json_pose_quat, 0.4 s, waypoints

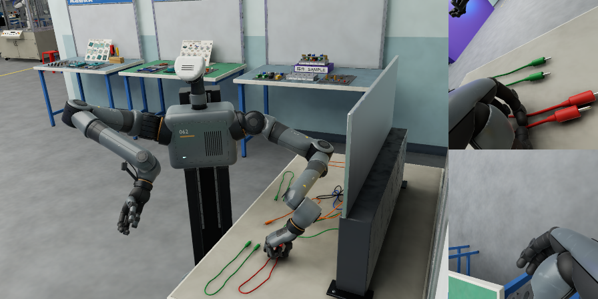R 542 -240 204, 97 4 -23, -17 -55 -82, 37, tips 17 20 124, 26 73 124, 6 74 125, -13 40 67. L 504 250 1, 0 0 -100, 3 100 0, 0, tips 19 -37 106, 24 -52 106, 6 -44 68, -13 -40 60. Base. Camera 1688 89 921, -92 0 -39, 3 100 -6
{"right": {"position": [0.542, -0.240, 0.204], "rotation": [0.308, -0.699, 0.359, -0.537], "gripper": 0.037, "thumb": [0.017, 0.020, 0.124], "index": [0.026, 0.073, 0.124], "middle": [0.006, 0.074, 0.125], "ring": [-0.013, 0.040, 0.067]}, "left": {"position": [0.504, 0.250, 0.001], "rotation": [0.000, -0.017, -1.000, -0.002], "gripper": 0.000, "thumb": [0.019, -0.037, 0.106], "index": [0.024, -0.052, 0.106], "middle": [0.006, -0.044, 0.068], "ring": [-0.013, -0.040, 0.060]}, "base": [0.000, 0.000, 0.000]}

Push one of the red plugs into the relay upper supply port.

{"right": {"position": [0.543, -0.240, 0.204], "rotation": [0.307, -0.699, 0.360, -0.537], "gripper": 0.036, "middle": [0.006, 0.073, 0.125], "ring": [-0.013, 0.040, 0.068]}, "left": {"position": [0.530, 0.264, 0.006], "rotation": [-0.001, -0.163, -0.987, -0.001], "thumb": [0.019, -0.044, 0.103], "index": [0.024, -0.047, 0.104], "middle": [0.006, -0.044, 0.064], "ring": [-0.013, -0.042, 0.057]}}
